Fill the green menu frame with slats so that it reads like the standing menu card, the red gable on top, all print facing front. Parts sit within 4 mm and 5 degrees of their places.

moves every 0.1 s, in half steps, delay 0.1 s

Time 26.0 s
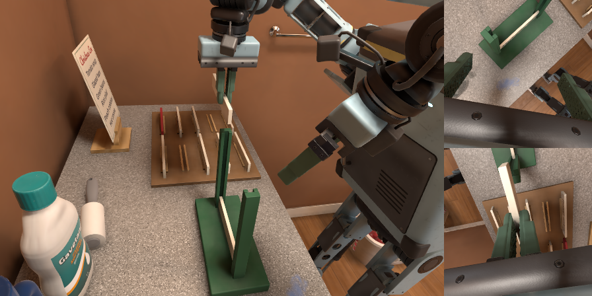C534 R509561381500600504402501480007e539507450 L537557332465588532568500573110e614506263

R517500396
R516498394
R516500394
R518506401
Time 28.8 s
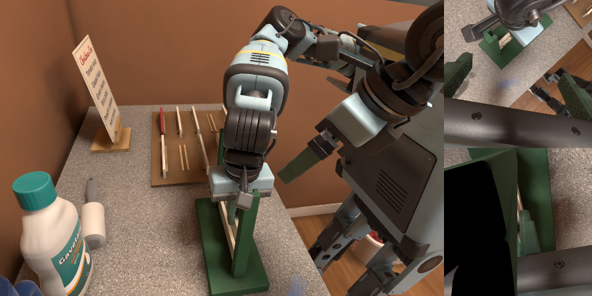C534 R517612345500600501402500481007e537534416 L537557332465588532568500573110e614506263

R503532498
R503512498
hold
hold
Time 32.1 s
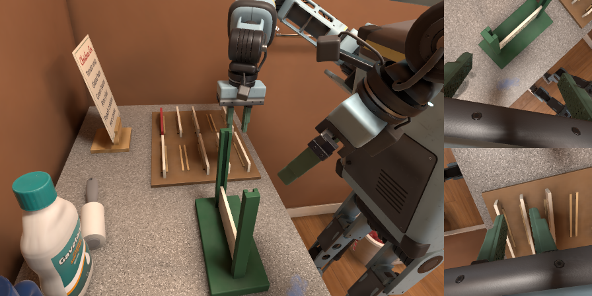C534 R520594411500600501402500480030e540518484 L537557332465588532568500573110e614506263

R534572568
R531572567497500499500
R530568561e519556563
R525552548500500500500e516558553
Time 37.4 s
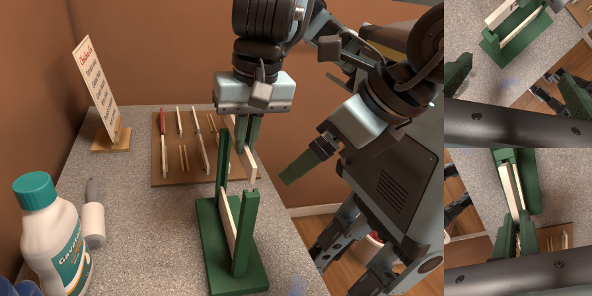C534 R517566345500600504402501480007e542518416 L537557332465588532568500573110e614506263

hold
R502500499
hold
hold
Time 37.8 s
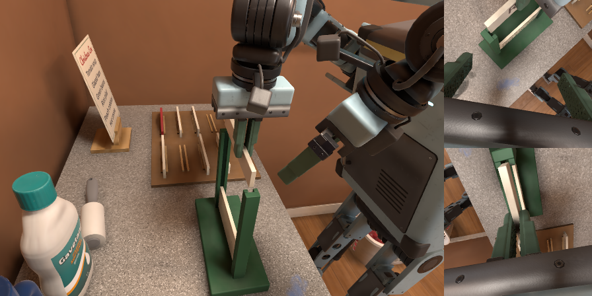C534 R517566345500600504402501480007e542518416 L537557332465588532568500573110e614505263

R499506503
R501514502
R502518499
R502518495
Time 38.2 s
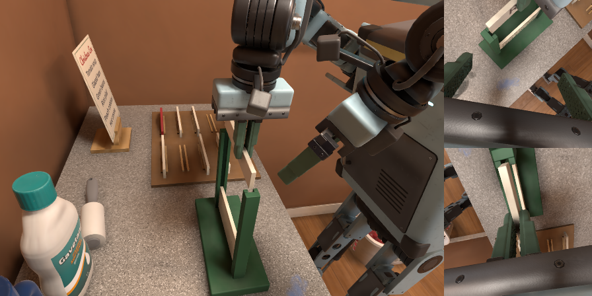C534 R517568346500600504402501480007e542519416 L537557332465588532568500573110e614506263

R502518495499500498500
R502522499497500499500
R501532502493500499500
R499544503493500499500
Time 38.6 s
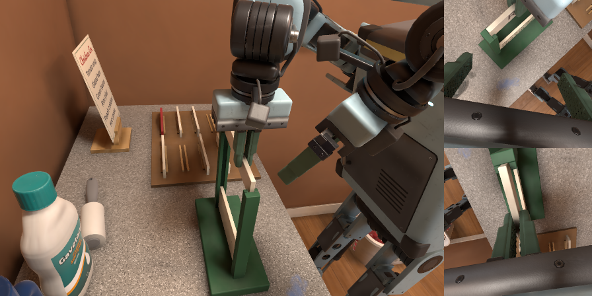C534 R517572345500600503402501480007e540521418 L537557332465588532568500573110e614505263

R499564503495500498500e484520516
R501580502
R503588501
R502590499
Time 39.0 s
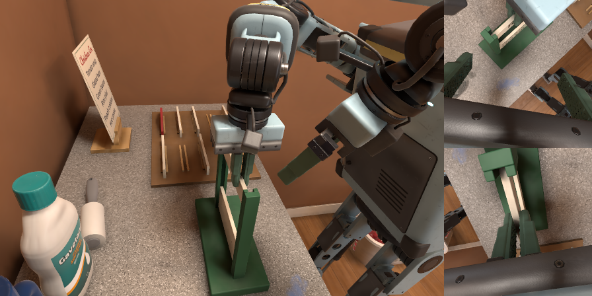C534 R517585345501600499402501480007e537525420 L537557332465588532568500573110e614506263

R502590499
R503584498
R503560501
R503534501
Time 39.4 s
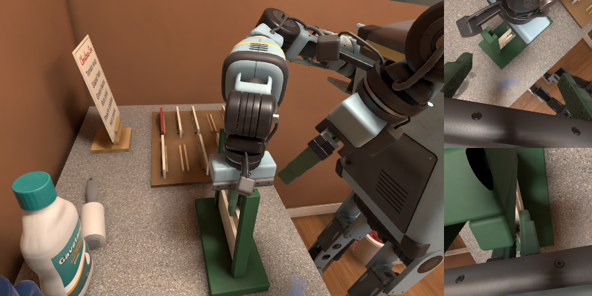C534 R517606345501600499402500480007e534536419 L537557332465588532568500573110e614506263

R503514501
hold
hold
hold
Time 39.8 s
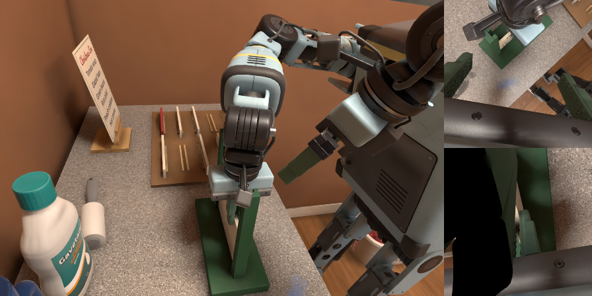C534 R517608345501600499402500480007e534536419 L537557332465588532568500573110e614506263

R504502500502500499523
hold
hold
hold
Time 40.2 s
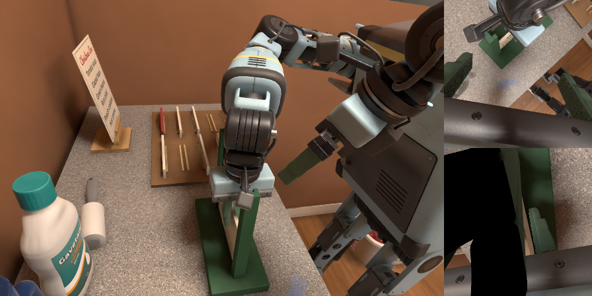C534 R518609345501600500402501480030e534537419 L537557332465588532568500573110e614506263

R497496499
R497478499
R500456500
R500424500
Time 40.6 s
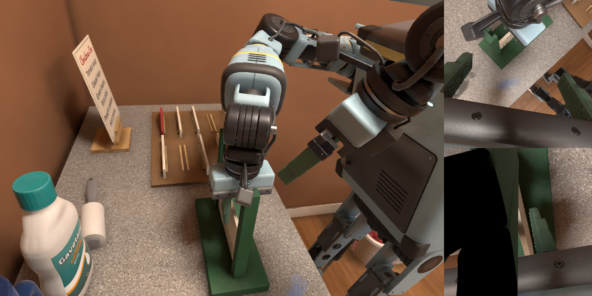C534 R517604345501600500402501480030e535534419 L537557332465588532568500573110e614506263

R498404505
R495398524
R492406543
R488414564
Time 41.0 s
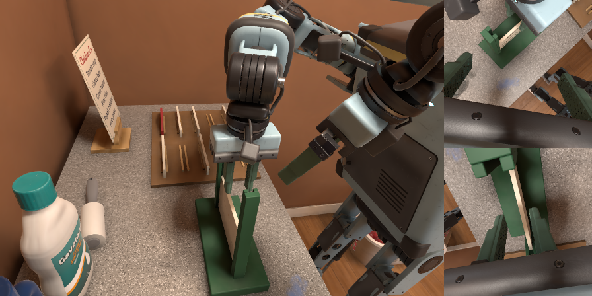C534 R516583350501600500402501480030e536523425 L537557332465588533568500573110e614506263

R487424579499500498500
R485436588
R484450594
R482472602
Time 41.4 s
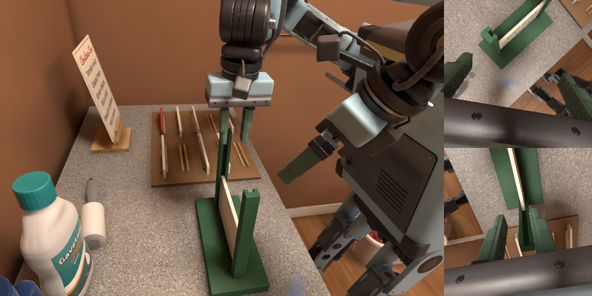C534 R513570366501600499402501480030e535517438 L537557332465588533568500573110e614506263

R480496608
R476516605
R472530601
R467542596
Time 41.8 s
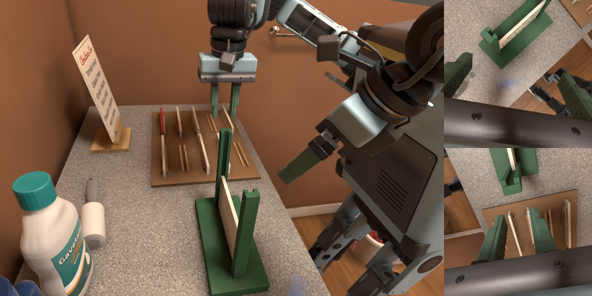C534 R507571391501600499402501480030e535517464 L537557332465588533568500573110e614506263

R465548593
R465550593
R465550593e513524564
R465550593
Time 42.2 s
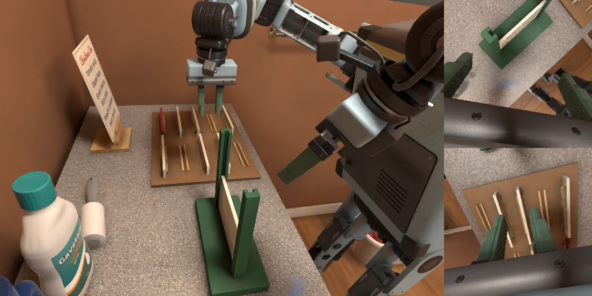C534 R498581411501600499402501480030e536523479 L537557332465588532568500573110e614506263

R467550592
R465552593
R464548591
R464550591
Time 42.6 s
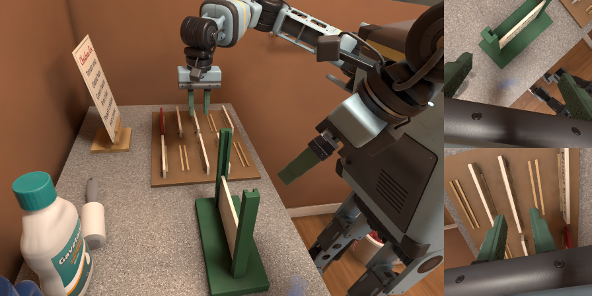C534 R490592431501600499402501480030e539531491 L537557332465588532568500573110e614505263

R465550593501500502500
R465550593
R465548593
R464550591e510522522
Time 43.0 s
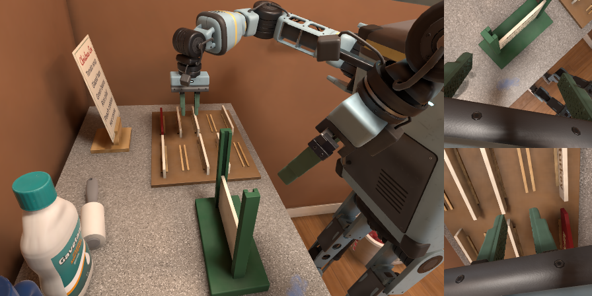C534 R481603451501600499402500480030e542538499 L537557332465588532568500573110e614505263

R465550593
R466548590
R467544585
R475536567
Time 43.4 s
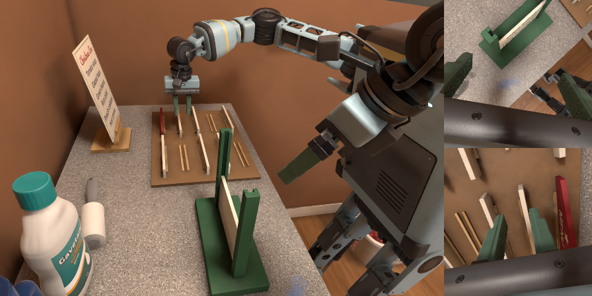C534 R473614471500600499402500480030e543543502 L537557332465588532568500573110e614506263

R484524546503500501500
R491510521
hold
hold
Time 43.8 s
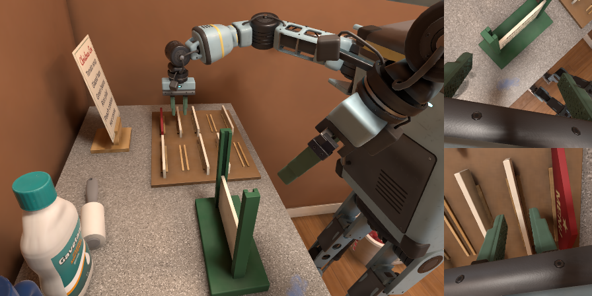C534 R471617477500600500402500480030e542546502 L537557332465588532568500573110e614506263

R500500500
R500502500
R500512500
R499524498
R499536498
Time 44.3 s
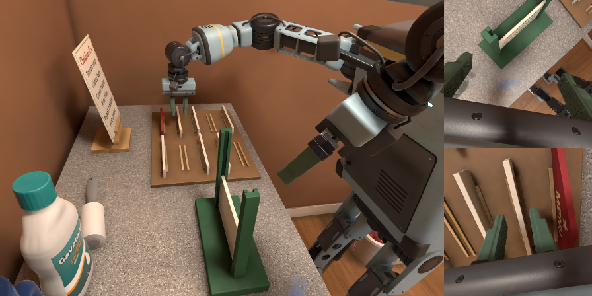C534 R471619477500600500402500480030e542547501 L537557332465588532568500573110e614506263

R500540500
R500536500
R500526500
R500514500
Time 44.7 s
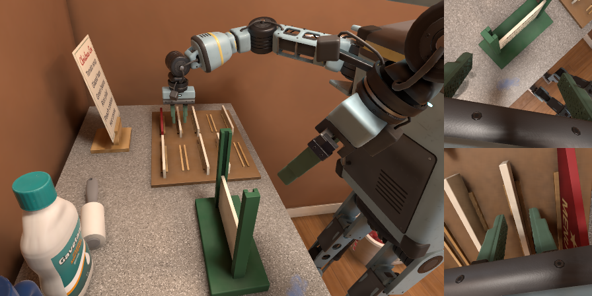C534 R471626476500600500402500481030e541550500 L537557332465588532568500573110e614506263

hold
hold
R500500500500500500470
hold
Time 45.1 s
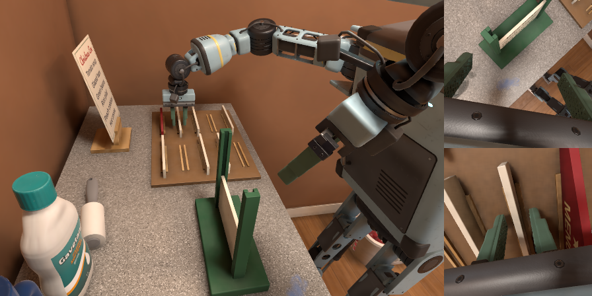C534 R471628477500600500402500480026e541550500 L537557332465588532568500573110e614506263

hold
hold
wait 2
R500498500
R500480500
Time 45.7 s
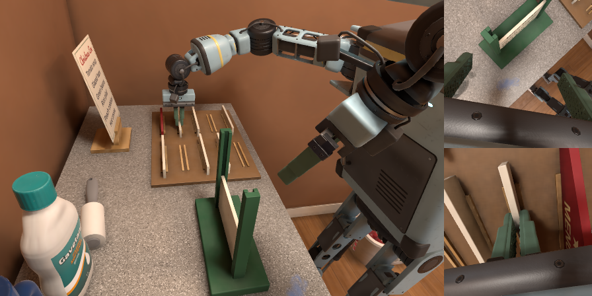C534 R471628477500600500402500481007e541550500 L537557332465588532568500573110e614506263

R501458497
R506432485
R512418473e510458506
R520418450e507454501
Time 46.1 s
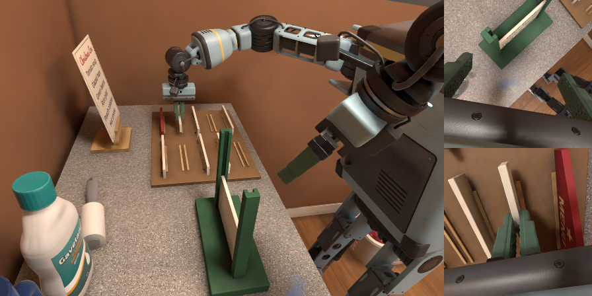C534 R472617474500600500402500480007e543544502 L537557332465588532568500573110e614506263

R530428431
R536438420
R535438419502500499500
R535438419
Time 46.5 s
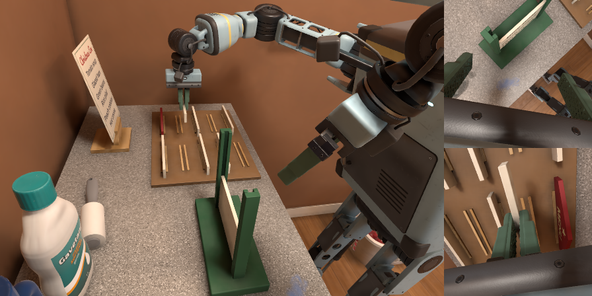C534 R479601460500600501402500480007e543536501 L537557332465588532568500573110e614506263

R535440419
R535440419500500500500
R535440419
R536440420502500499500e490458462
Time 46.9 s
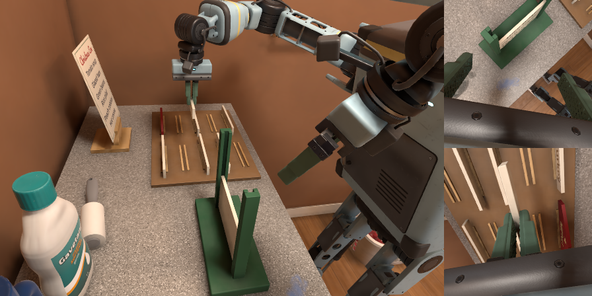C534 R487588443500600502402500480007e542529495 L537557332465588532568500573110e614506263

R536440420
R535438419
R535442419
R534442417502500499500
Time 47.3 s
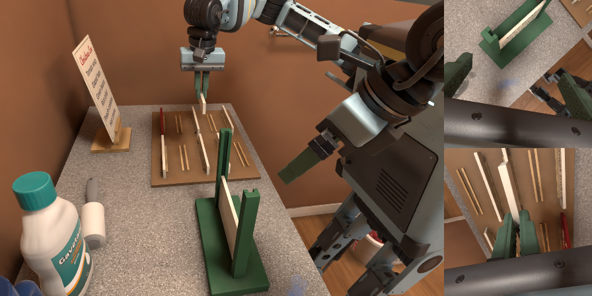C534 R495575425500600503402501480007e540521486 L537557332465588532568500573110e614505263

R533444415
R532452411
R529462405
R525474401e493470419
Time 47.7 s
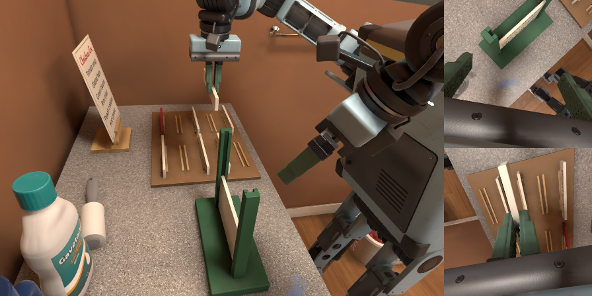C534 R502565409500600504402501480007e538515475 L537557332465588532568500573110e614505263

R520484397e494476412
R519492395501500502500e493490410
R519498395e494498407
R517500396
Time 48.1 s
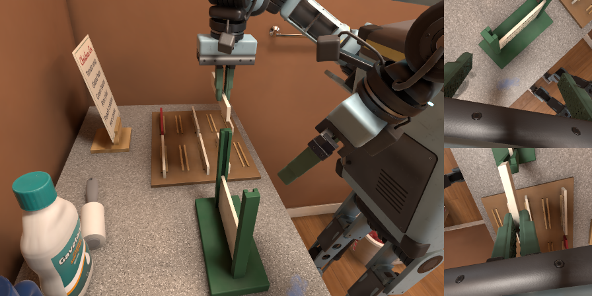C534 R509561384500600505402501480007e537511451 L537557332465588532568500573110e614506263

R516500394
R518496393
R519500395
R518506401
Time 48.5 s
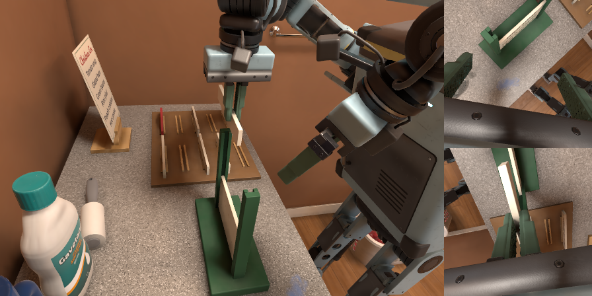C534 R513560364501600505402501480007e538512434 L537557332465588532568500573110e614506263

R515512412
R508524445
R503530477
R498520497498500501500
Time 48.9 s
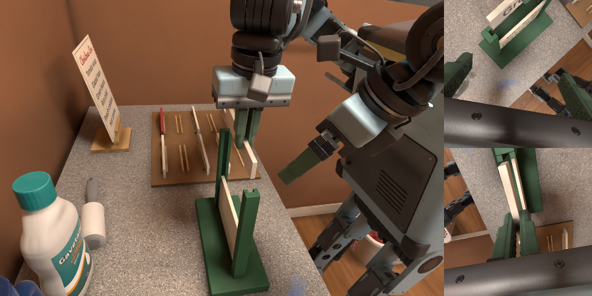C534 R517563346501600505402502480007e543516416 L537557332465588532568500573110e614506263

hold
hold
R502500499
R502502499
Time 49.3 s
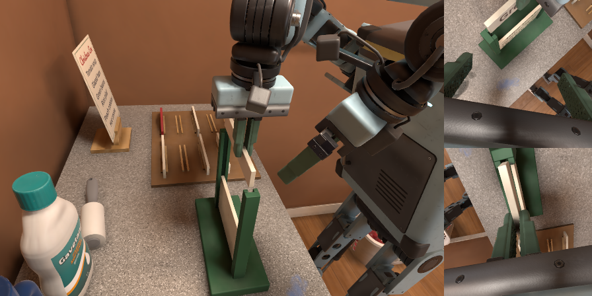C534 R517566345500600504402501480007e543517416 L537557332465588532568500573110e614506263

R501506502
R502512503503500501500
R502516499
R503518494
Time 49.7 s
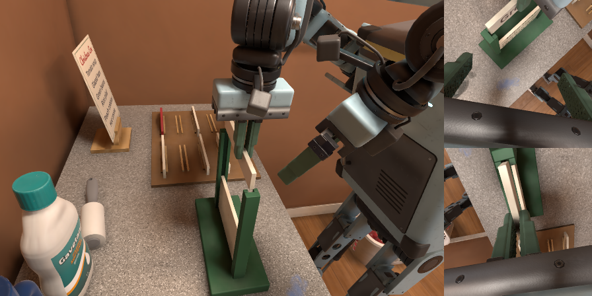C534 R517568346500600505402501480007e542518416 L537557332465588532568500573110e614506263

R502518495
R501520497497500499500
R500532500493500499500
R501546502492500498500
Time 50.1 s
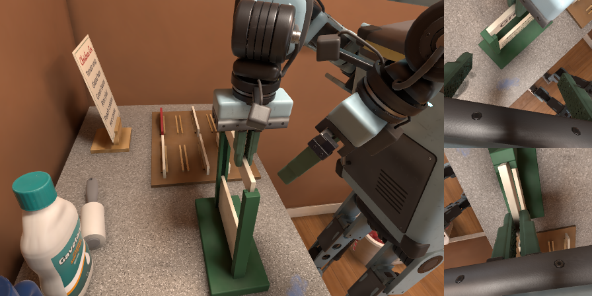C534 R517571345500600505402501480007e542519416 L537557332465588532568500573110e614506263

R501568502495500498500
R502584499
R502594499
R502590499
